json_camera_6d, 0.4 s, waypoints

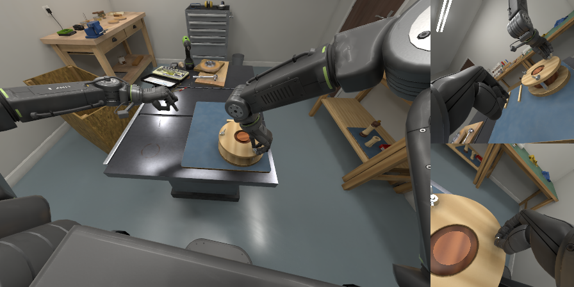R 147 11 520, -10 61 78, 97 22 -5, 1, tips 14 33 103, 18 43 104, 3 50 104, -11 46 101, -24 44 92. L -146 -128 529, 55 40 73, -80 52 32, 0, tips 17 -37 67, 15 -40 105, 5 -37 62, -8 -34 56, -19 -33 50. Base. Camera 516, 0 -63 -78
{"right": {"position": [0.147, 0.011, 0.520], "rotation": [0.204, -0.759, 0.618, 0.974, 0.222, -0.050], "gripper": 0.001, "thumb": [0.014, 0.033, 0.103], "index": [0.018, 0.043, 0.104], "middle": [0.003, 0.050, 0.104], "ring": [-0.011, 0.046, 0.101], "little": [-0.024, 0.044, 0.092]}, "left": {"position": [-0.146, -0.128, 0.529], "rotation": [0.251, 0.755, -0.606, -0.796, 0.517, 0.315], "gripper": 0.000, "thumb": [0.017, -0.037, 0.067], "index": [0.015, -0.040, 0.105], "middle": [0.005, -0.037, 0.062], "ring": [-0.008, -0.034, 0.056], "little": [-0.019, -0.033, 0.050]}, "base": [0.000, 0.000, 0.000]}

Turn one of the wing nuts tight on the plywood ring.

{"right": {"position": [0.147, 0.011, 0.520], "rotation": [0.197, -0.759, 0.620, 0.975, 0.218, -0.043], "gripper": 0.007, "thumb": [0.014, 0.031, 0.103], "index": [0.017, 0.046, 0.104], "middle": [0.003, 0.053, 0.105], "ring": [-0.011, 0.050, 0.101], "little": [-0.024, 0.048, 0.092]}, "left": {"position": [-0.146, -0.128, 0.529], "rotation": [0.251, 0.755, -0.606, -0.796, 0.517, 0.316], "gripper": 0.000, "thumb": [0.017, -0.037, 0.067], "index": [0.015, -0.040, 0.105], "middle": [0.005, -0.036, 0.062], "ring": [-0.008, -0.034, 0.056], "little": [-0.018, -0.033, 0.050]}, "base": [0.000, 0.000, 0.000]}
